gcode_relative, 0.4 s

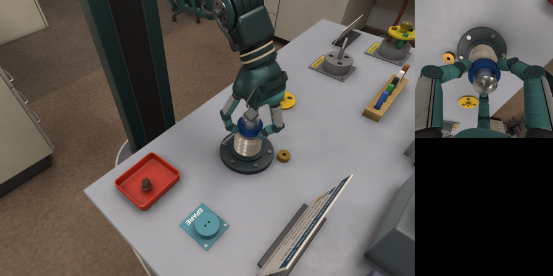R 558 -39 96, -7 0 -100, -99 -10 7, 48, tips 0 -31 152, 28 16 152, -28 16 152. Base. Camera 831 -360 516, -53 40 -74, 62 79 -2

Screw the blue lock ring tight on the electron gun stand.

G91 G1 X0.0 Y-0.1 Z0.4 A0.0 B-0.2 C-0.5 S48.3
M100 (thumb) 0.0 -18.0 5.9
M100 (index) 20.7 11.0 8.0
M100 (middle) -21.4 11.8 8.9
